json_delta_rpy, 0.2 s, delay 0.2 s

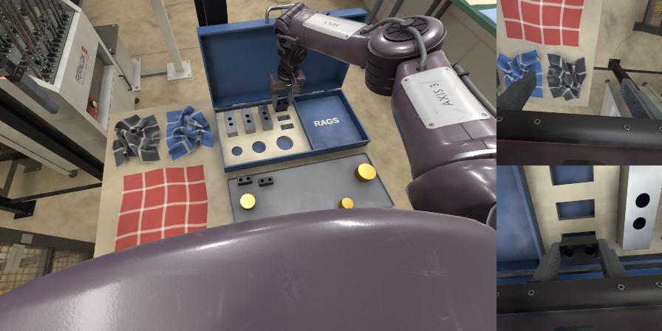R 634 -245 56, 0 0 -100, -1 100 0, 46. L 445 344 355, 0 0 -100, 0 100 0, 110. Base. Head -11 63. Camera 119 -12 637, 44 -9 -89, -20 -98 0

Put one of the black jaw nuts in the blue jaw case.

{"right": {"position": {"x": -0.4, "y": -0.7, "z": 0.2}, "grip": 0.33}}
